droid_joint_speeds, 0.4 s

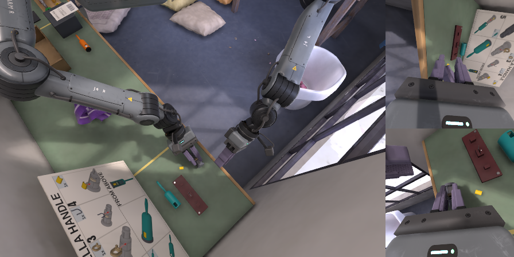R joints 86 -4 -129 85 -20 -36 -30, 525 147 40, 58 42 -70, 38 -90 -21, 15. L joints 68 64 -95 100 -21 4 -30, 556 230 97, 46 -60 -66, 30 -59 75, 27. Torso joints 432. Base. Camera 680 122 779, -35 4 -94, 14 99 -1

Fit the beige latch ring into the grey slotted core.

[-0.08, 0.03, 0.03, -0.01, 0.06, -0.11, -0.09, 0.89, -0.01, 0.00, 0.00, -0.01, 0.01, 0.00, 0.00, 0.71, 0.004, 0.000, 0.000, 0.000]
